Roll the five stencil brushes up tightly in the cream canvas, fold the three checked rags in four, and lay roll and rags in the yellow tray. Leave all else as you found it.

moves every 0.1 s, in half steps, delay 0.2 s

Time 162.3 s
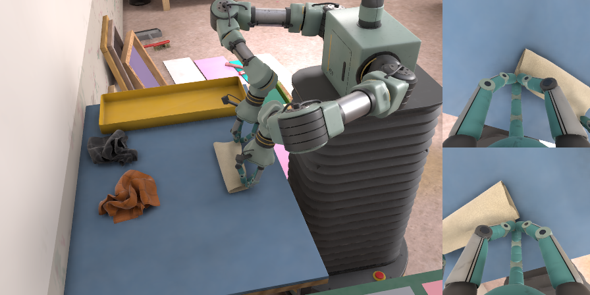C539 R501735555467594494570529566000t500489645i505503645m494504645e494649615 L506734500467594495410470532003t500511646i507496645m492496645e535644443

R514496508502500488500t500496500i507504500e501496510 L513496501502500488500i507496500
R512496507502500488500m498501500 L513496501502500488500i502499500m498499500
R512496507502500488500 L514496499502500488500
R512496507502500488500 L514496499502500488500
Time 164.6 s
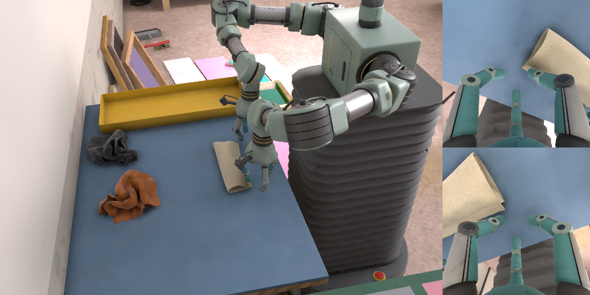C539 R509734559494600498575506566045t500470646i527515646m474515646e495650623 L514733499493600499405494532045t500531647i526485646m474485646e537641441

R497486496501500498500 L501484503500500496500
R494476494501500494500 L499474502501500494500
R491470491503500490500 L499470506500500491500
R486470483503500490500 L493470512501500489500
R481474476503500490500 L487474520502500488500
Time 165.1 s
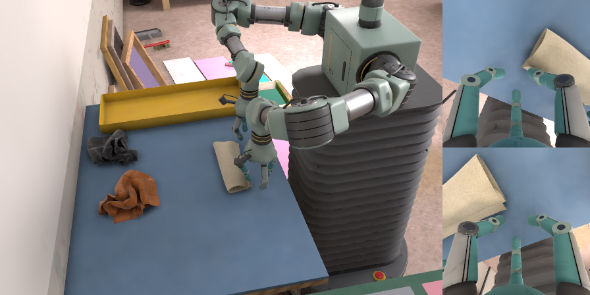C539 R508732558495600499575504566045t500470646i527515646m474515646e495649622 L514731499495600499405496532045t500531647i526485646m474485646e537640441

R478484470501500489500 L478484527502500488500
R477490467501500489500 L475490529502500488500
R477494462501500489500 L473496533501500489500
R479494463501500489500 L473496533502500492500
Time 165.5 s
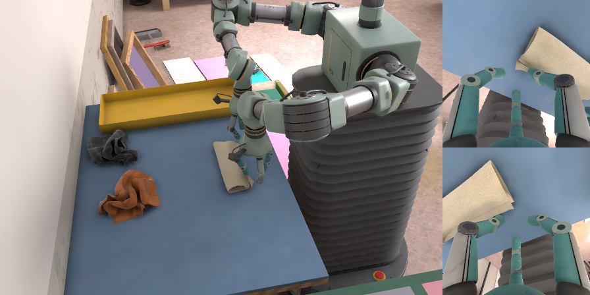C539 R505727554502600501575498566045t500470646i527515646m474515646e495646620 L512727502502600500405502532045t500531647i526485646m474485646e536637444

R485500469 L479502530502500492500
R490506476501500494500 L487506525
R498510487 L496510516
R501510494 L501510510
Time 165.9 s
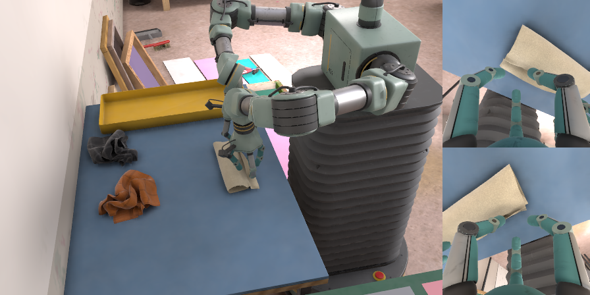C539 R501727548508600502575493566045t500470646i527515646m474515646e494647614 L507727508509600501405508532045t500531647i526485646m474485646e530638450

L504508505500500500500
R504504500
hold
hold
